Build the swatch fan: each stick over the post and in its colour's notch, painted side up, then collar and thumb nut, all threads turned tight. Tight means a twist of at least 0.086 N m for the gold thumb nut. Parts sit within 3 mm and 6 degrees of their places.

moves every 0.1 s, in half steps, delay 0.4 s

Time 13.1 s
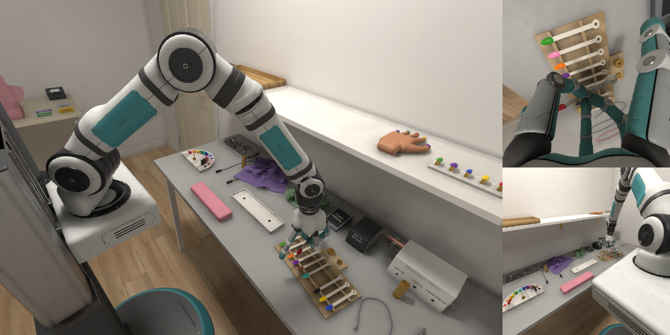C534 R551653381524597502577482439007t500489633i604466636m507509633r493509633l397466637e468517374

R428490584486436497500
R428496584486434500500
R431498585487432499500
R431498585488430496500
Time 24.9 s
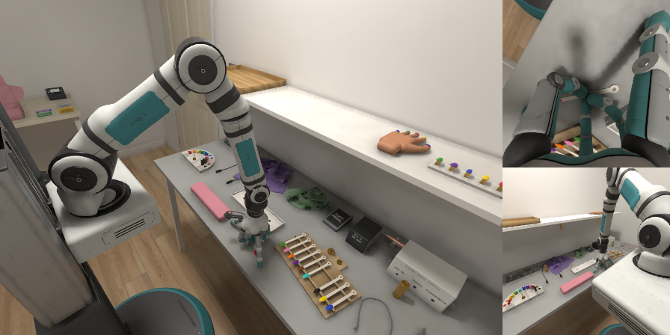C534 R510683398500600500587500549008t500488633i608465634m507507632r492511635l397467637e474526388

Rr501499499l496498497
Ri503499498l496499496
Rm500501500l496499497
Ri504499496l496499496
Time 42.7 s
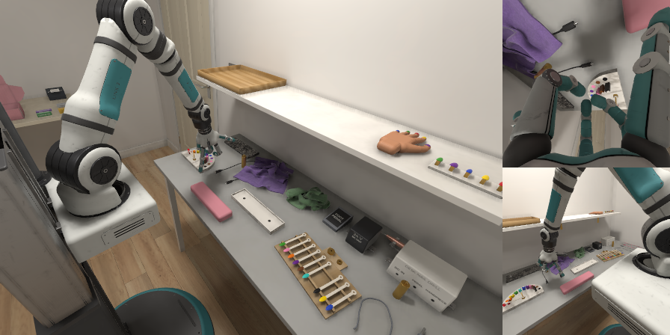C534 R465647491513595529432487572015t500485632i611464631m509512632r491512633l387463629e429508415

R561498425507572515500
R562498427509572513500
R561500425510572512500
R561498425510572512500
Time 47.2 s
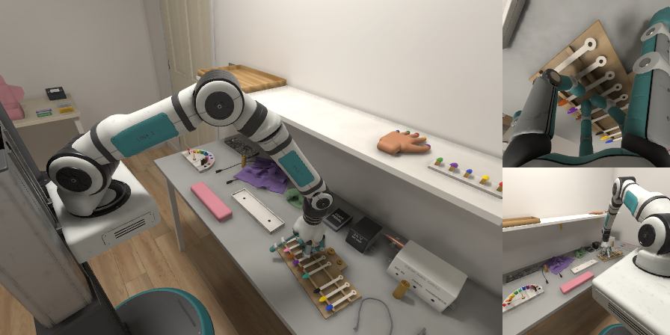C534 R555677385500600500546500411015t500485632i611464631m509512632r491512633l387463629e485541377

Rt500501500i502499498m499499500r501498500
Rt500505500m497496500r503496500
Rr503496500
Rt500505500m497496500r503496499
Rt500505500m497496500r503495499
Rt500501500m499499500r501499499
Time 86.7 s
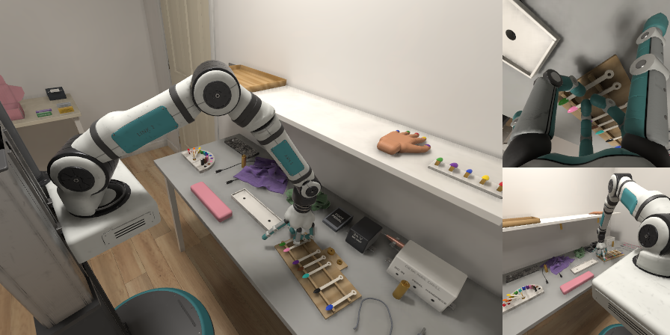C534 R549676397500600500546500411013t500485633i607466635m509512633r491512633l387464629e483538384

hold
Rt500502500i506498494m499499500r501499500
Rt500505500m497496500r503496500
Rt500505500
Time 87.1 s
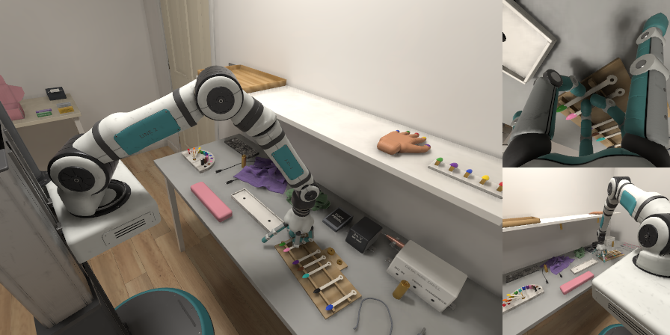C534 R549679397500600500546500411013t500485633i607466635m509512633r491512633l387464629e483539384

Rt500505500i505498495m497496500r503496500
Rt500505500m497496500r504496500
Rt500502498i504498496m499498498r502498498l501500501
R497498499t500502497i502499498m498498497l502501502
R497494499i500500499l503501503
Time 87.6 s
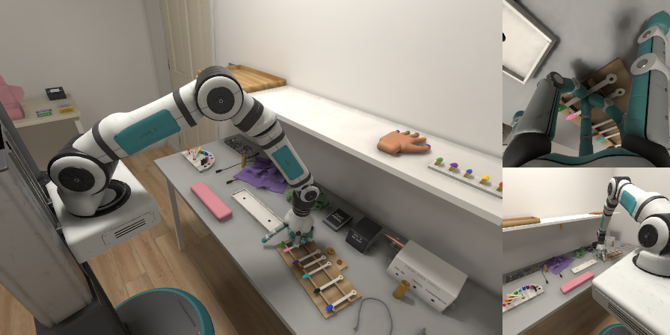C534 R549679397500600500546500411006t500489633i608465633m507509634r493509634l387464629e483539384

R497486499l504501504
R497480499i500500499l504501504
R499478498i502500499l506502505
R500478500l504501503
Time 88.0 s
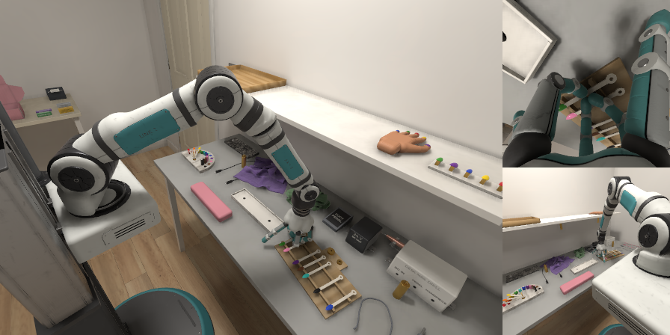C534 R549679397500600500546500411006t500489633i608465634m507509634r493509634l389464630e483539384

R498480501
R497486499l502500501
R499494498
hold
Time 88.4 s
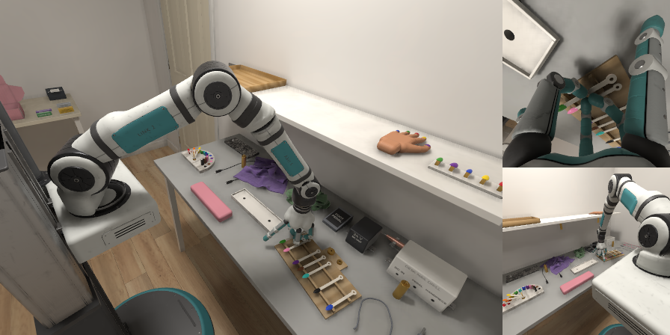C534 R549675397500600500546500411006t500489633i606466635m507509633r493509634l394466635e482536383

Ri499500501m499498498
R498494501
R493480504500496500500
R487462513499492498500
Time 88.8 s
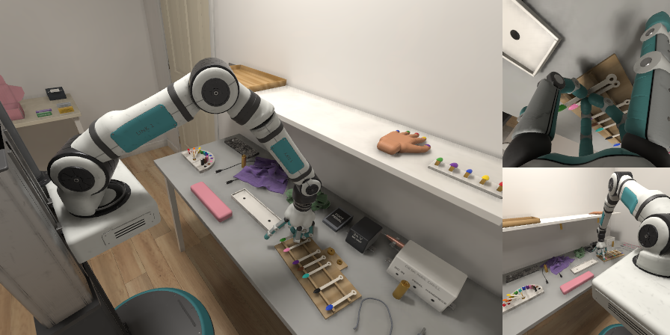C534 R549673397500600500546500411006t500489633i608465634m507509633r493509634l396466637e481535383

R471448533500482493500
R454442554503470486500
R442442566504460481500
R436442570505454475500
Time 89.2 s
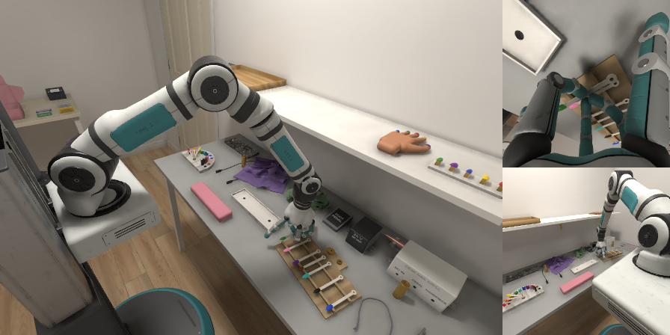C534 R548669398500600500548500412006t500489633i607466635m507509633r493509634l397466637e479532384

R433446574503448472500
R434454575503444472500
R434462578500440478500
R432470579496438483500
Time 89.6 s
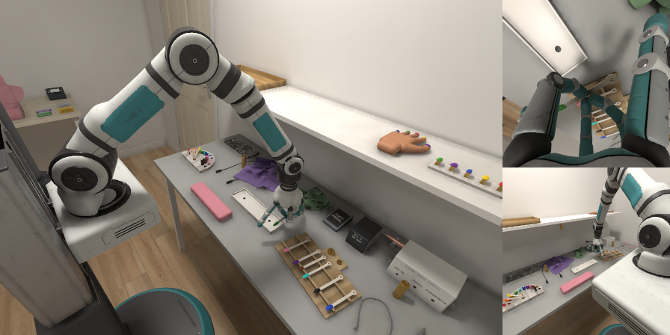C534 R537657412514599504570493429006t500489633i607466635m507509633r493509634l397466637e466517388

R431478582492436488500
R430486583490434492500
R431492585488430493500
R430496583488428493500
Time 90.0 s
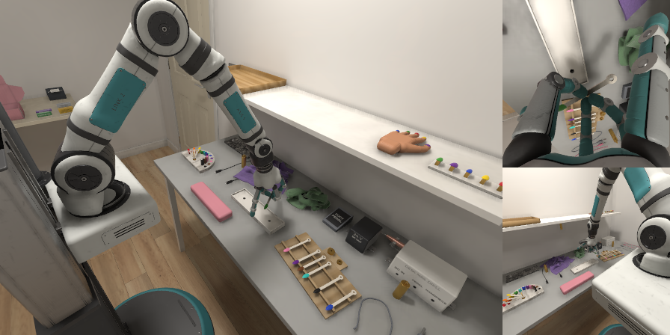C534 R523649429527595514591479466006t500489633i607466635m507509633r493509634l397466637e452508392

R433498584489428490500
R431498582489428490500
R431498582489428490500
R433498581491428489500
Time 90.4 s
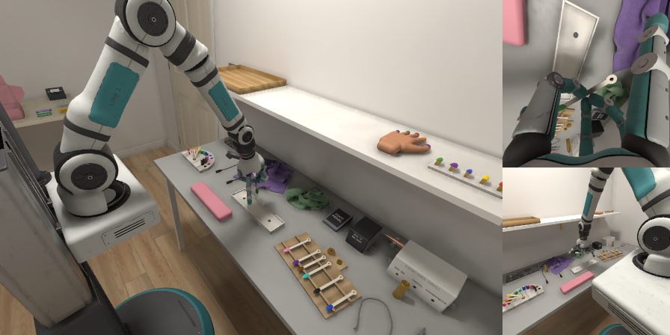C534 R508647448525595519594472518006t500489633i607466635m507509633r493509634l397466637e444506398

R435498580490426488500
R433498581491426487500i501500499m498499499
R433498581491428487500
R432498579491428487500
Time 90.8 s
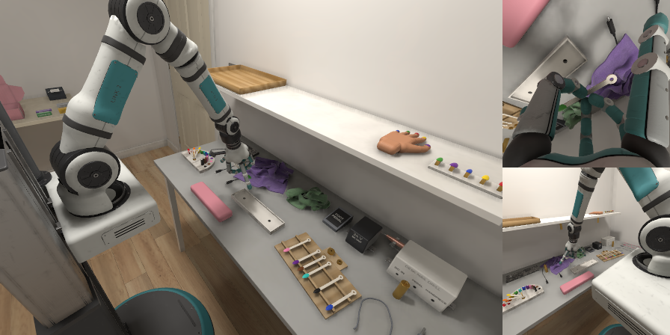C534 R495647464522595523573469561006t500489633i607466635m507509633r493509634l397466637e440506404

R431498582493428485500
R431500582496428486500
R431500582496430486500
R431504582493432485500
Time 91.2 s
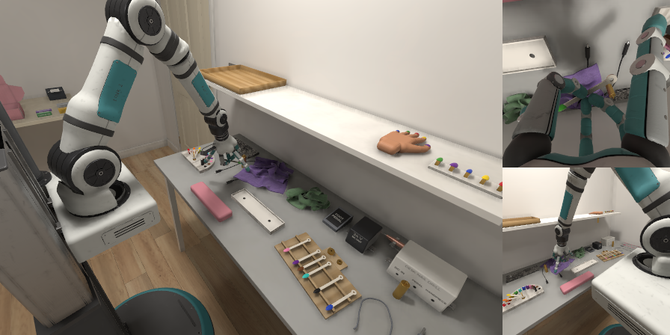C534 R479647485518595526520470593006t500489633i605466636m507509633r493509634l397466637e434508413

R430510583490434488500
R431516582486438493500
R434522583477442498500
R436528582471444500500
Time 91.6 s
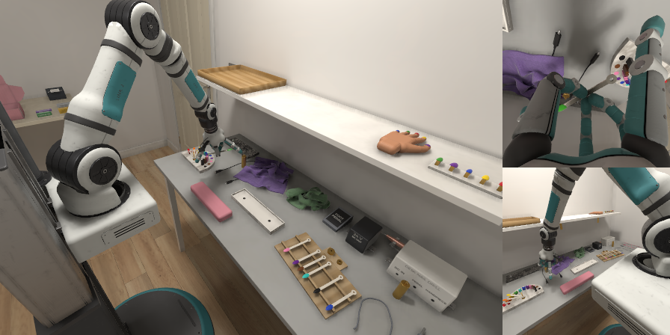C534 R464648503513595530467476591007t500489633i605466636m507509633r493509634l397466637e429513421

R438532578471448502500
R443536574472454504500
R446536568477462505500
R451538560483468504500
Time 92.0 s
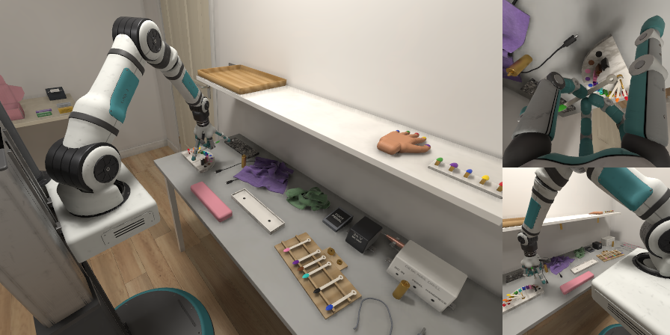C534 R449653521505598517429491570007t500489633i605466636m507509633r493509634l397466637e425525435

R465532542492476503500
R481528522498486501500
R494514509
hold
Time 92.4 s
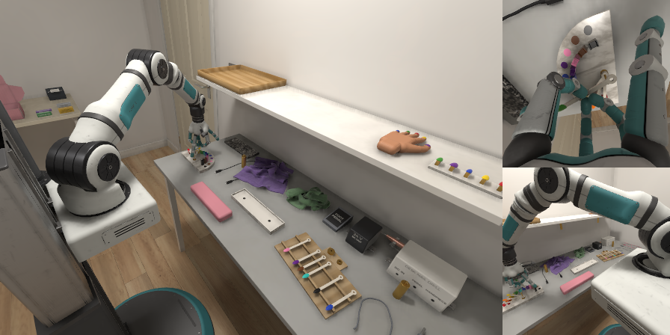C534 R437662536500600499412500547007t500489633i605466636m507509633r493509634l397466637e421547449

R499496498
hold
hold
hold
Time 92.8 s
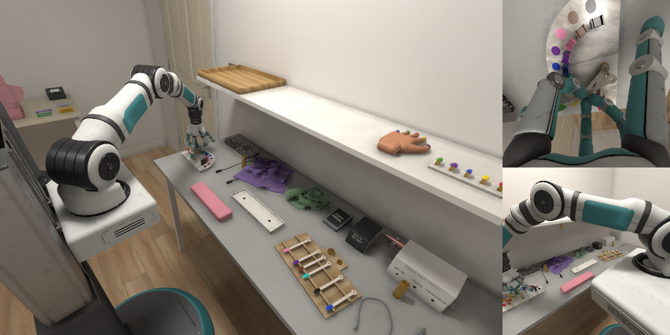C534 R434666540499600498409500541007t500489633i605466636m507509633r493509634l397466637e420554452

hold
R502496496
hold
hold
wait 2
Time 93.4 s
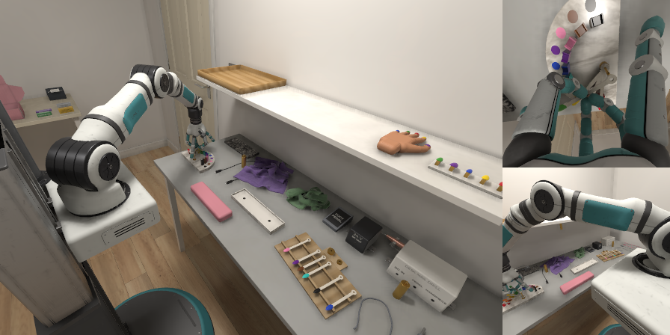C534 R434666540499600498409500541007t500489633i605466636m507509633r493509634l397466637e420554452

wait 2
R501500497
R501504497
R501504497
R501502497
R499502498
hold
R500500496
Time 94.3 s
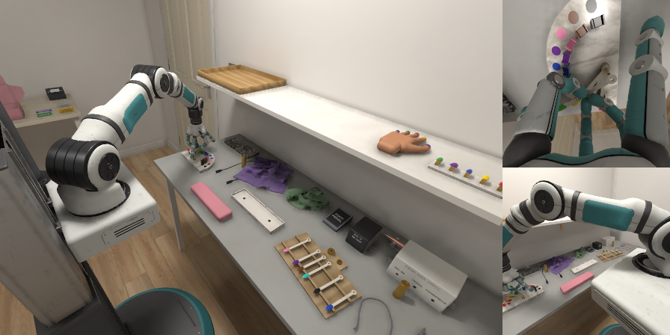C534 R435666539499600498409500541007t500489633i605466636m507509633r493509634l397466637e420554452

R500500496
hold
hold
hold
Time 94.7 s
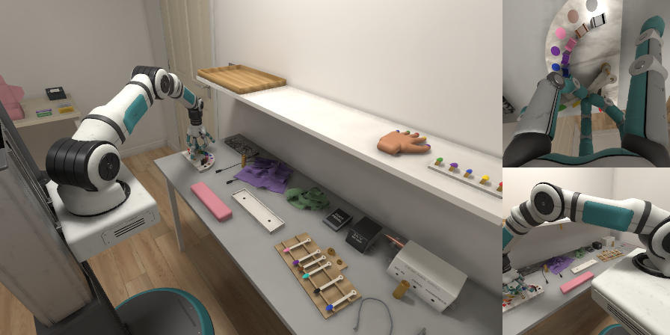C534 R435667540499600498409500541007t500489633i605466636m507509633r493509634l397466637e420555452

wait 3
R501506497502500499500
R501516497
R500522496501498497500
R499520498
R499516498502500499500
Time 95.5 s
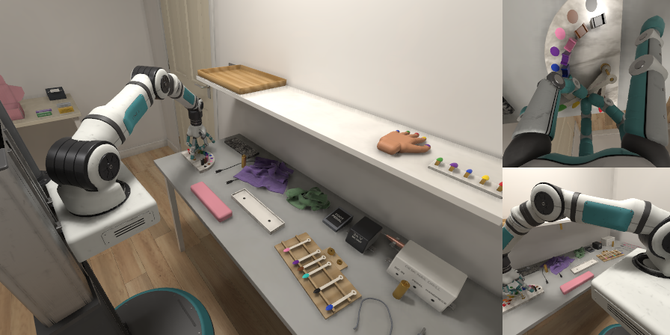C534 R435668540499600499409500541007t500489633i605466636m507509633r493509634l397466637e420555452

R501514497
R500508496m498498498
R501502497
hold
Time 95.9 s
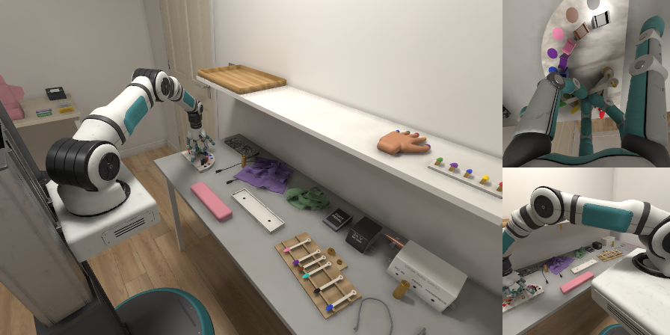C534 R434673540501600499409501540006t500489633i605466636m507509633r493509634l397466637e420558453

hold
Ri502499498m499499499
Rt500501500i501500499r500499500
Rt500499500i501500500m500501500r500501500
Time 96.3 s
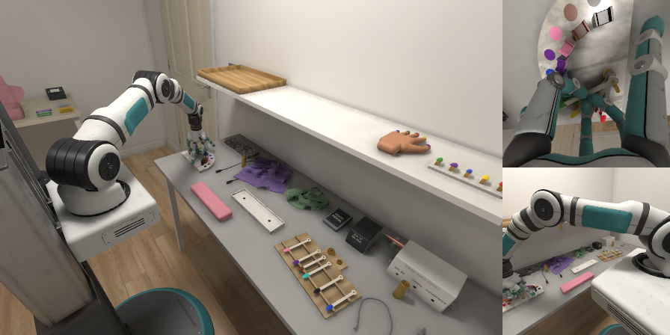C534 R435675540501600499409501541006t500489633i605466636m507509633r493509633l397466637e420559453

Rr499501500
Rt500498500m501501500
Rt500496500i504498497m502503500r498503500l496499497
Ri506498495m502503499r499502499l494498495
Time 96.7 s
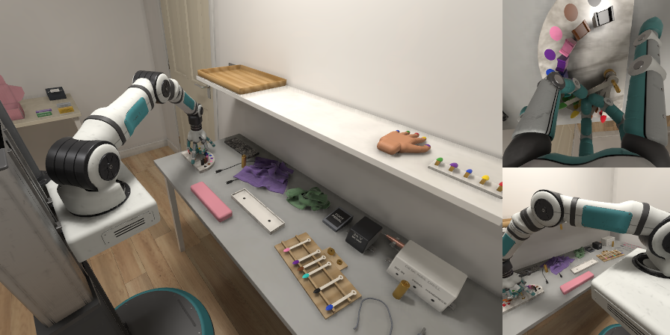C534 R435675540501600499409501541006t500489633i603467638m507509633r493509634l397466637e420559453

Ri506497495m501502499r499502499l493498494
Ri505498495l494498495
hold
Ri502499498
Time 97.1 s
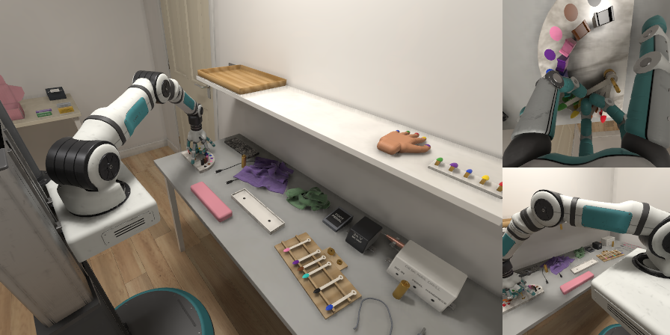C534 R435675540501600499409501541012t500486633i607466634m509511633r492511633l394465635e420559453

Rl499500499
Ri503499497
R500494496i502499498
R503480491500502500500
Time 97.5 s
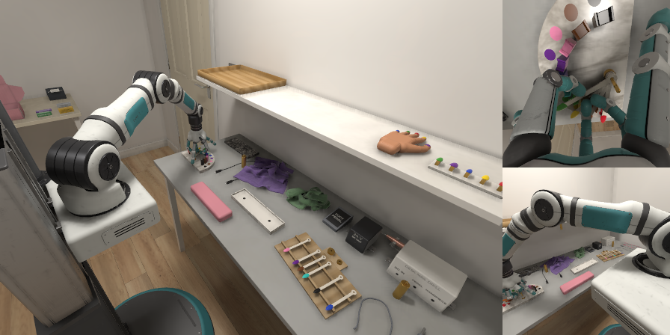C534 R435675540501600499409501541014t500485633i609464633m509512632r491512633l388463630e420559453

R511462484502508499500i503499498
R527446461509518499500i502500498
R540440441518526498500i501500499
R549436428524532497500
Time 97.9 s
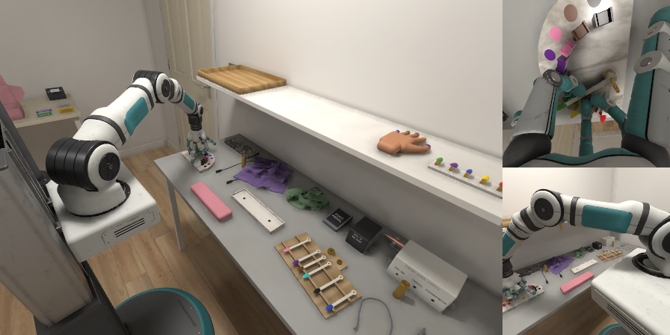C534 R435673539501600499409501541014t500485633i611464631m509512632r491512633l388463629e420557453

R551440424527536497500
R555444419529538498500
R557450416529542500500
R560458412523546502500
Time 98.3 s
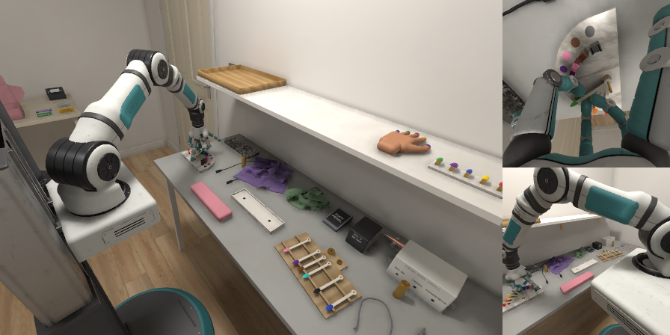C534 R443661529503599511418497557014t500485633i613463629m509512632r491512633l387463629e423536443

R561466411515550505500
R564476411508552509500
R566484410505552511500
R566490410502554511500
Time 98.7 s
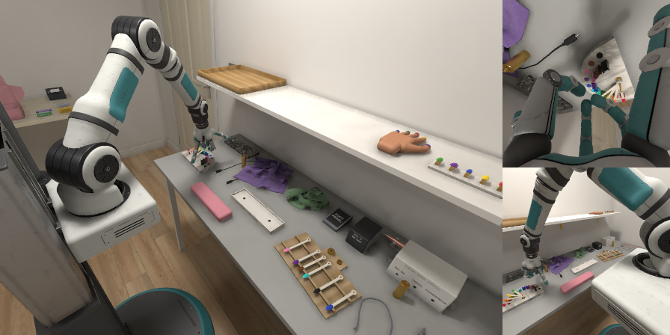C534 R455651512510595529439483577014t500485633i613463629m509512632r491512633l387463629e426517427

R565496408502556511500
R568498409505558511500
R568498409505560511500
R566498407505562511500
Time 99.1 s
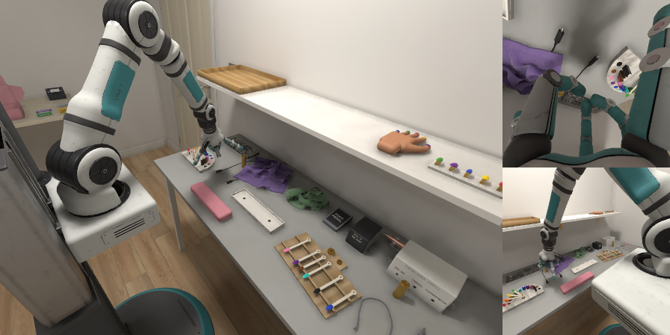C534 R468647495514594530470475592014t500485633i613463629m509512632r491512633l387463629e430511418

R568498409506562510500
R568498409506564510500
R566498410508564509500
R565498408508564509500
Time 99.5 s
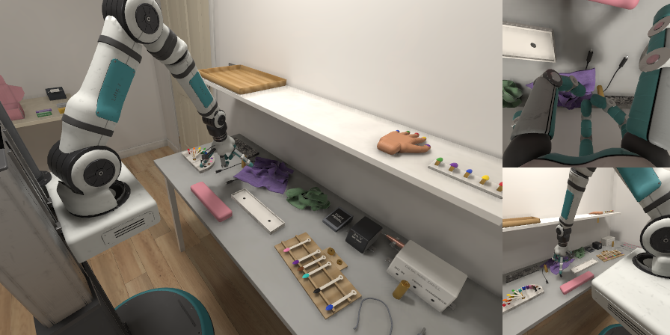C534 R484647473519595525521471593014t500485633i613463629m509512632r491512633l387463629e436506408

R566500407508564509500
R568498409509564506500
R568498409509564506500
R568498409509562506500
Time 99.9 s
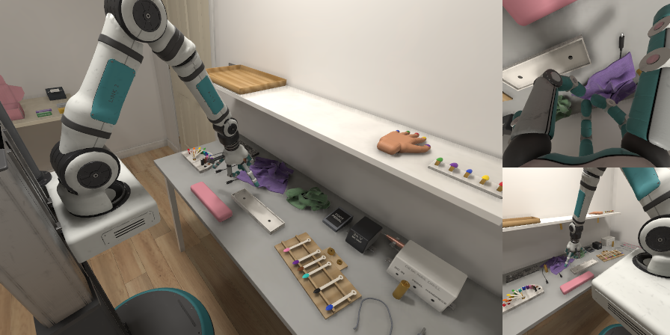C534 R499647454523595521564469571014t500485633i613463629m509512632r491512633l387463629e441505400

R566500410510562505500
R565498408510562505500
R565498408509560503500
R568500409509558503500
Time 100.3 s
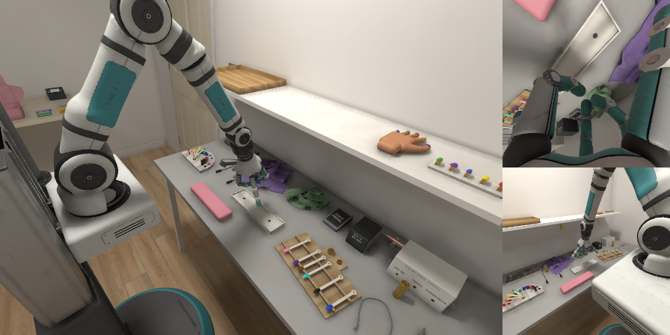C534 R514647435526595516590470531014t500485633i613463629m509512632r491512633l387463629e446505393

R568500409511558502500
R566504410510556501500
R564512411508554502500
R564520411507550507500
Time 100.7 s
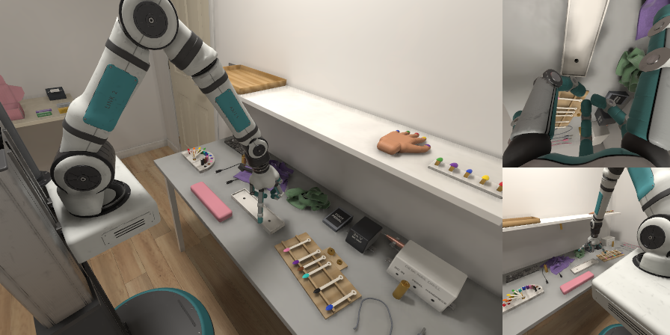C534 R528647416529595512595473485014t500485633i613463629m509512632r491512633l387463629e452506386

R564528414506548513500
R563536417505546518500
R561542418505544523500
R559548422503540524500
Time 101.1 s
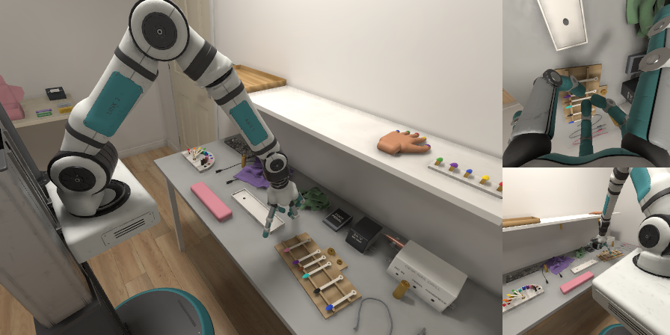C534 R543650396529595506582478447014t500485633i613463629m509512632r491512633l387463629e461511379

R556554424503536524500
R549554433502532518500
R541550445502526511500
R523542466500514504500
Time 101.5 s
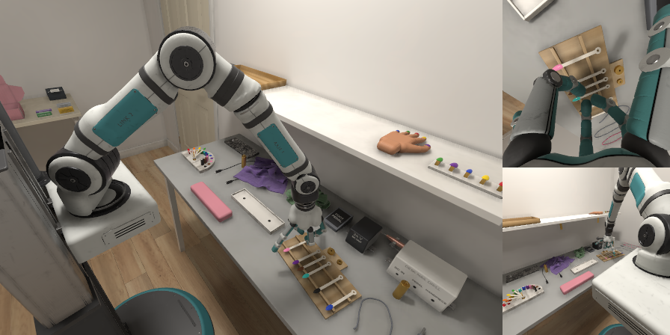C534 R556659378514599503562493422014t500485633i613463629m509512632r491512633l387463629e475525372

R507532486500506500500
R501516497
R498504501
hold
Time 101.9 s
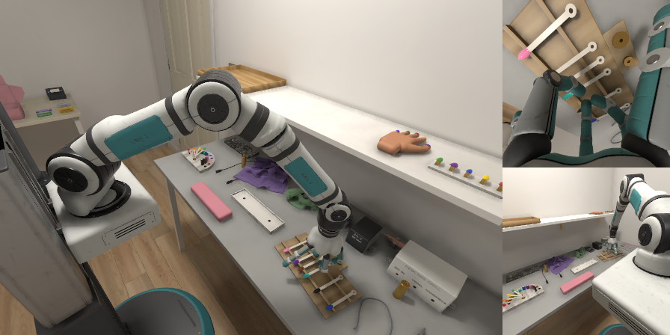C534 R565671367504600503547500412014t500485633i613463629m509512632r491512633l387463629e485540367

hold
hold
hold
hold
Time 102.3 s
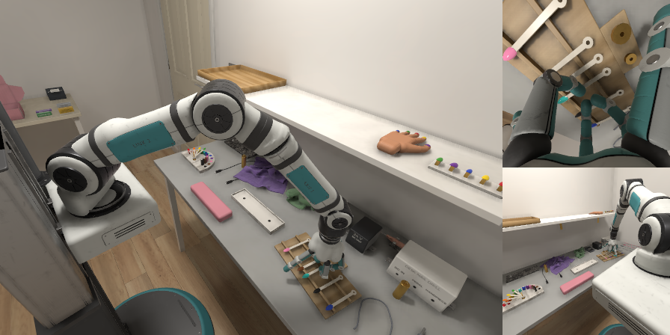C534 R565673366505600502546500411014t500485633i613463629m509512632r491512633l387463629e486542366

R494498502
hold
hold
hold
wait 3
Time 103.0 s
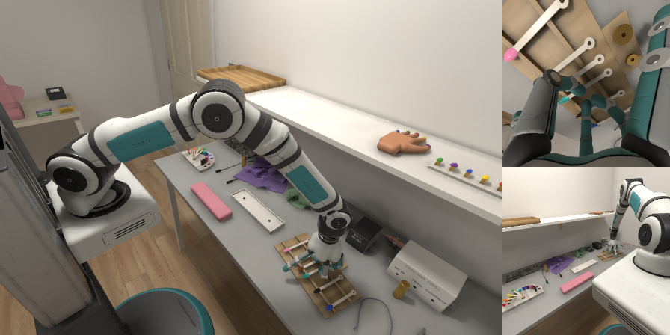C534 R565673367505600502546500411014t500485633i613463629m509512632r491512633l387463629e486542367

R498510501
R500522500
R500526500
R500522500
R497512499
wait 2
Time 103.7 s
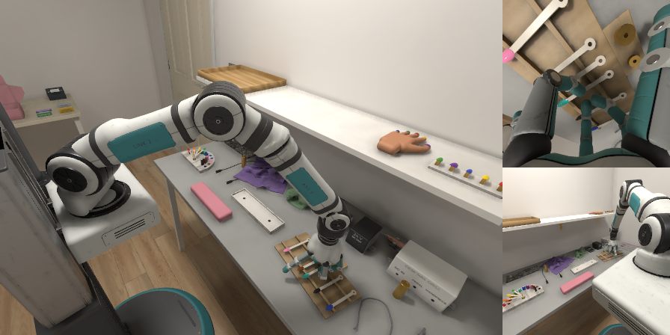C534 R565677367505600502546500411014t500485633i613463629m509512632r491512633l387463629e487545367

hold
R498498501t500502500m499499500r501499500
Rt500505500m497496500r503496500
Rt500505500
